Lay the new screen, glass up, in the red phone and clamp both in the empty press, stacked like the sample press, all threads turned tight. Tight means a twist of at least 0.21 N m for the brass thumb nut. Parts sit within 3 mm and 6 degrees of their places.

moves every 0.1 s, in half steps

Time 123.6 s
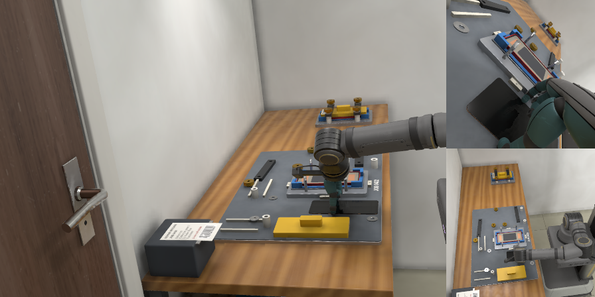C518 R549637542500600500529500596042t513502599i513577599m505537563e618580491

hold
Rt500506495i500500501
Rt500503502i501494501m500500499
Rt499507503i501487501m500500497
Rt500513502i502482499
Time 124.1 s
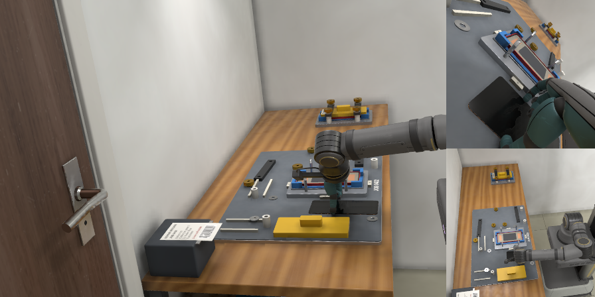C518 R549638542500600501529499596041t513503595i513576596m505537562e617580490

Rt500515500m500500497
Rt500516499i502484497m500500497
R498500501500500500500i501484497
R499490503m500500497
R499474503
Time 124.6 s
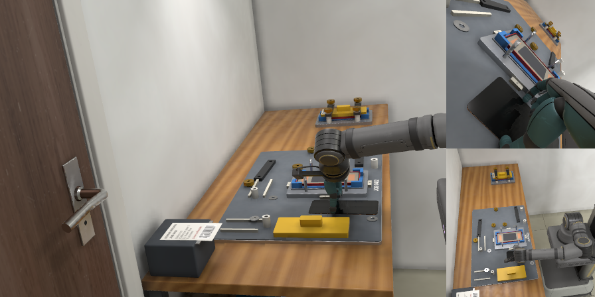C518 R549637542500600500529500596040t514503596i513576597m505537558e618580491

R499452507
R498426520m500500498
R498410542
R496412573501500502500
R495428605501498502500m500501498
